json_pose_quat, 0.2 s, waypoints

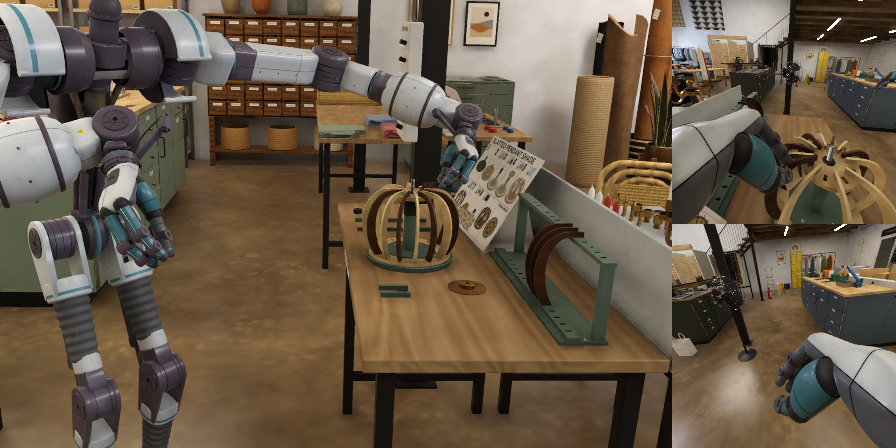R 607 -225 1063, 53 25 -81, 44 -90 0, 15, tips 21 40 154, 33 75 155, 9 75 155. L 547 700 1017, -13 -58 -80, -90 41 -15, 0, tips 22 -47 153, 30 -69 155, 7 -66 153. Base. Camera 1552 -808 1437, -65 70 -29, 73 69 2
{"right": {"position": [0.607, -0.225, 1.063], "rotation": [0.068, -0.927, -0.215, -0.300], "gripper": 0.015, "thumb": [0.021, 0.040, 0.154], "index": [0.033, 0.075, 0.155], "middle": [0.009, 0.075, 0.155]}, "left": {"position": [0.547, 0.700, 1.017], "rotation": [0.221, 0.495, -0.809, 0.226], "gripper": 0.000, "thumb": [0.022, -0.047, 0.153], "index": [0.030, -0.069, 0.155], "middle": [0.007, -0.066, 0.153]}, "base": [0.000, 0.000, 0.000]}

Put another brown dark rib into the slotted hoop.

{"right": {"gripper": 0.014, "thumb": [0.021, 0.040, 0.153]}, "left": {"position": [0.547, 0.700, 1.016], "thumb": [0.021, -0.061, 0.149], "index": [0.030, -0.063, 0.153], "middle": [0.007, -0.061, 0.151]}}
